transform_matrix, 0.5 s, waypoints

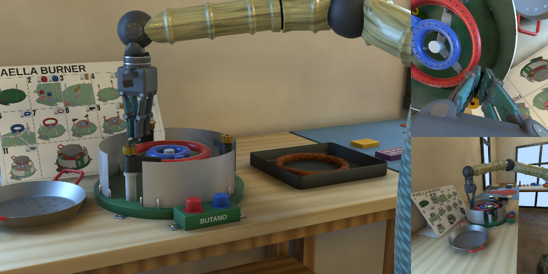R 870 134 109, 0 1 -100, 89 46 0, 9. Base. Camera -290 748 406, 80 -55 -24, -57 -82 0
matrix: -0.463 0.886 -0.002 0.870 0.886 0.463 0.011 0.134 0.011 0.004 -1.000 0.109; gripper: 0.009
base: 0.000 0.000 0.000

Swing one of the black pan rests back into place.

matrix: -0.525 0.851 -0.001 0.867 0.851 0.525 -0.002 0.133 -0.001 -0.002 -1.000 0.113; gripper: 0.000
